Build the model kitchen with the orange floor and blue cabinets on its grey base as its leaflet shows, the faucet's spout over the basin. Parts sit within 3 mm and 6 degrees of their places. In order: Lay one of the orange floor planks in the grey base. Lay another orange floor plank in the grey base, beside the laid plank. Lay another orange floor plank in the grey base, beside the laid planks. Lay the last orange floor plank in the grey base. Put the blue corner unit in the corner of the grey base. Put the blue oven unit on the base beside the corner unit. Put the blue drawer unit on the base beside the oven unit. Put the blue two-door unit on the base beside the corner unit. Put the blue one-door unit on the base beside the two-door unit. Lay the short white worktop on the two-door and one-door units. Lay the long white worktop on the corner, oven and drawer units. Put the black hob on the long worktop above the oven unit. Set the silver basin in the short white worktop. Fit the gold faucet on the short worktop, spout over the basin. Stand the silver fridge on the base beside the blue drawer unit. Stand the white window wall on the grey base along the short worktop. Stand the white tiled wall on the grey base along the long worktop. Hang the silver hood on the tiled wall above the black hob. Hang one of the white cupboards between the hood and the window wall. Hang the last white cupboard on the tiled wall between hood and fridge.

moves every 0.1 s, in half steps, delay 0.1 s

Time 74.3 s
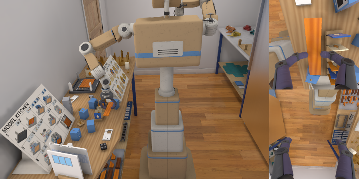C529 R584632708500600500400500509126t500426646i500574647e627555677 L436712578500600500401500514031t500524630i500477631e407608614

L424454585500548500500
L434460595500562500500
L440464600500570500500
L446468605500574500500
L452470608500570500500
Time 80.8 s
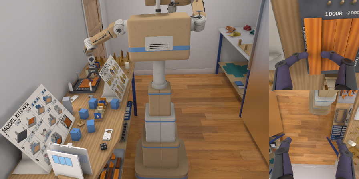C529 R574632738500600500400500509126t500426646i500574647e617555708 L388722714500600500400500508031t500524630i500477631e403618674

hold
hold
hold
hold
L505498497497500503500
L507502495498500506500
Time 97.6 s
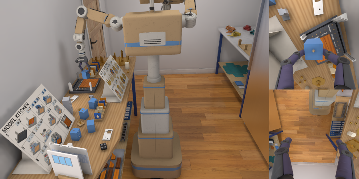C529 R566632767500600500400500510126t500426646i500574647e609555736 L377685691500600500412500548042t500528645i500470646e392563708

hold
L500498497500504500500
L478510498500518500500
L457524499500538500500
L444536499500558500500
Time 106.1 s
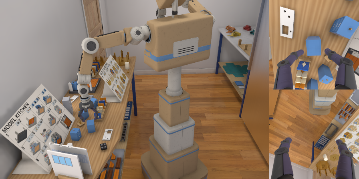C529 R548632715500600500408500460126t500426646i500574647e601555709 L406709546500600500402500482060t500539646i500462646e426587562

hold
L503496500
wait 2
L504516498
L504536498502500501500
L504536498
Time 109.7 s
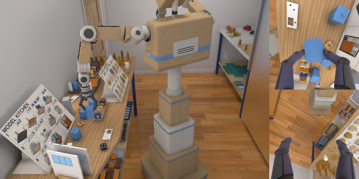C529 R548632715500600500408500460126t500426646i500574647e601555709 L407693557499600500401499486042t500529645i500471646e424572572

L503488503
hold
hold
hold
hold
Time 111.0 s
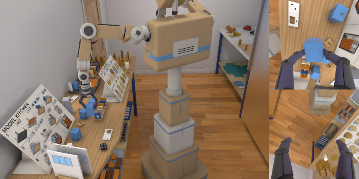C529 R548632715500600500408500460126t500426646i500574647e601555709 L407691559499600500401499486042t500529645i500471646e425569574

B515510475
B524515462
B531520450
L500496503498500499500 B538524440
L503496503 B542526433
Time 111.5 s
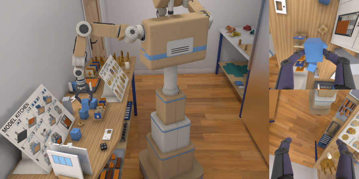C529 R550632721500600500405500469126t500426646i500574647e601555710 L394691580499600500400499496042t500529645i500471646e412569595

B544526431
B545527429
B543526431
L504494495 B540525436
B535522445
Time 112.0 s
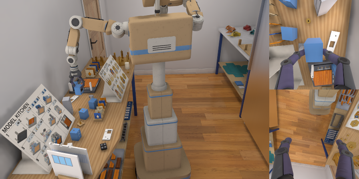C529 R557632738500600500400500494126t500426646i500574647e604555714 L370691640500600500402500521042t500529645i500471646e392568649

R503496493 B529518455
B521513467
B513508480
hold
hold
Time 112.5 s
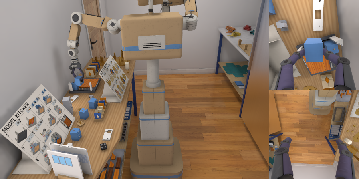C529 R562632746500600500400500509126t500426646i500574647e606555715 L364691677500600499406500535042t500529645i500471646e386568682

hold
hold
hold
hold
hold
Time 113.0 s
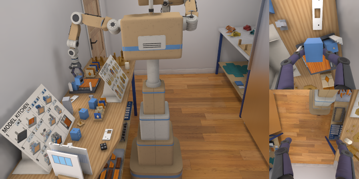C529 R562632746500600500400500509126t500426646i500574647e605555716 L363691677500600500406500535042t500529645i500471646e386569683

hold
L511506519500498500500
L519518546500494500500
L525532577500486500500
L524540594500482500500
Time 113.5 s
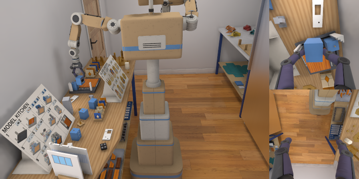C529 R562632746500600500400500509126t500426646i500574647e605555716 L365693681500600500406500534042t500529645i500471646e386570683

L510532580502484501500
L495520555502486501500
L488514544502488501500
L482512545502490501500e490570458
L471508539500490503500e490600433
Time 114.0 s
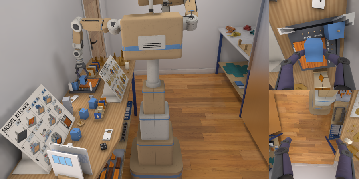C529 R562632746500600500400500509126t500426646i500574647e606555716 L366702700500600500402500521042t500529645i500471646e384581680

L457502519500488500500e501612442
L444500499498488499500
L442504492500488500500
L453510495500492500500
L465512490499494502500
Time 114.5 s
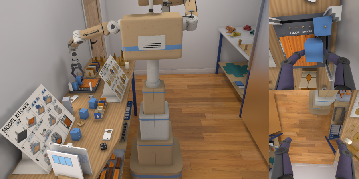C529 R562632746500600500400500509126t500426646i500574647e606555716 L353705706500600501401500510042t500529645i500471646e384603672

L482506493
hold
hold
hold
hold
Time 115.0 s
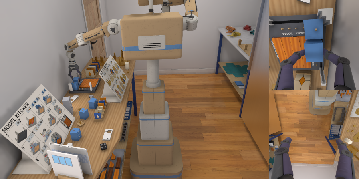C529 R562632746500600500400500509126t500426646i500574647e606555716 L348707705500600500400500508042t500529645i500471646e387609679

hold
hold
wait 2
L507492495
hold
hold
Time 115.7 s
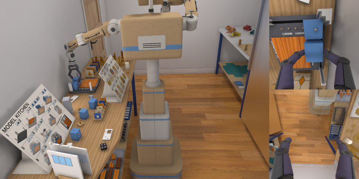C529 R562632746500600500400500509126t500426646i500574647e606555716 L348707705500600500400500508042t500529645i500471646e387609679

hold
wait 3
L504502488501500498500
L501506483500500497500
L503510487t500478494i500533487
L505508494e518518535
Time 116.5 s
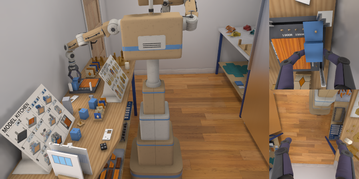C529 R562632746500600500400500509126t500426646i500574647e606555716 L348708704501600500400501508042t500529645i500471646e388610680

L507510495e516516528
L505508497e514512521
Le508508512
hold
L507498495
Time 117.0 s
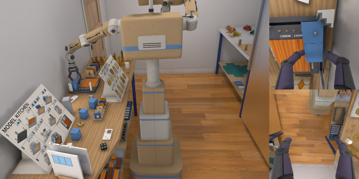C529 R562632746500600500400500509126t500426646i500574647e606555716 L347711704501600500400501508042t500529646i500471646e391614686

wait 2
Lt500483495i500526491
Lt500494499i500509498
Lt500501500i500499500
Lt500503500i500497500
Lt500505500i500496500
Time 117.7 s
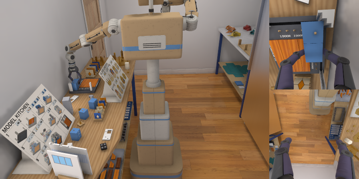C529 R562632746500600500400500509126t500426646i500574647e605555716 L347711703501600500400501508045t500530646i500468646e391614686

hold
Lt500503500i500499500
hold
L507492495
L508480493501500498500e486486479
L507462495i500499500e475468454
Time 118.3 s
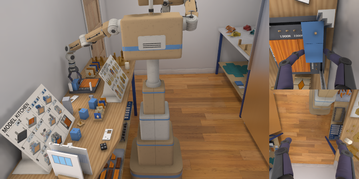C529 R562632746500600500400500509126t500426646i500574647e606555716 L348711703501600500400501508052t500535646i500466646e391614686

L505442494502506501500e465456436
L511432493502518501500e466440434
L515434491502526501500t500504500i500496500e472436449
L526450493500526500500e483448463
L529460493500524500500
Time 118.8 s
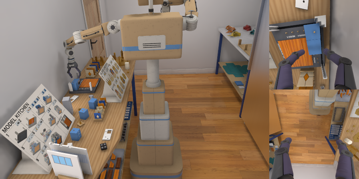C529 R562632746500600500400500509126t500426646i500574647e606555716 L348699703500600500402500518055t500536646i500465646e384601672

L526464493501522498500
L523462490501522498500
L522462489501522498500
L526462487500520500500
R503498497 L527466489500516500500
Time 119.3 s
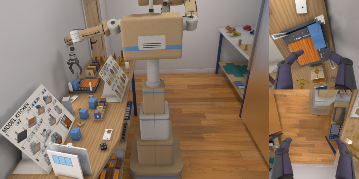C529 R562632746500600500400500509126t500426646i500574647e605555716 L354690702500600500408500538060t500539646i500462646e382598662

L520476491500510500500
hold
hold
hold
hold
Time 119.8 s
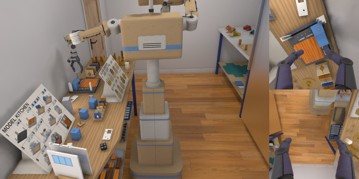C529 R562632746500600500400500509126t500426646i500574647e605555716 L357686701500600500411500545060t500539646i500462646e383599658

hold
hold
hold
L501496498
hold
hold
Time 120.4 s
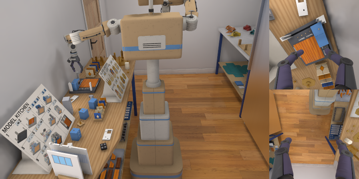C529 R562632746500600500400500509126t500426646i500574647e605555716 L357686701500600500411500545060t500539646i500462646e383599658

hold
B498500501
B492499505
L504496495 B483497512
B473495520
B463494527
